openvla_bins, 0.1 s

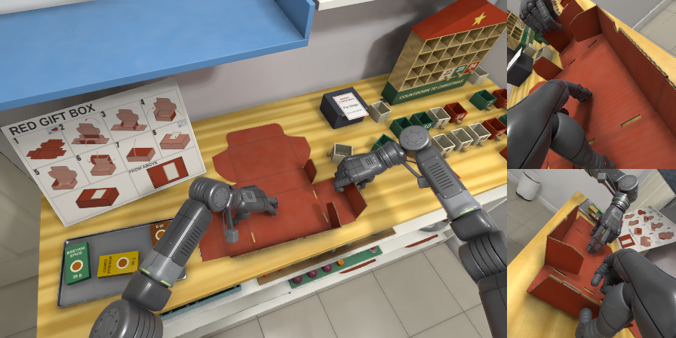R 254 61 852, -30 58 76, -92 3 -39, 24, tips 16 14 108, 18 62 108, 6 44 74, -10 40 66, -21 39 60. L 3 135 851, -1 50 87, -94 29 -18, 96, tips 15 12 122, 23 -106 124, 6 -106 125, -10 -40 66, -22 -39 60. Base. Camera 795, 2 -56 -83

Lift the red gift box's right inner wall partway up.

129 128 129 128 130 126 57 128 128 128 128 127 128 128 128 128 128 128 128 128 128 128 128 128 128 128 128 128 234 128 128 128 128 128 128 128 128 128 128 128 128 128 128 128 128 128 128
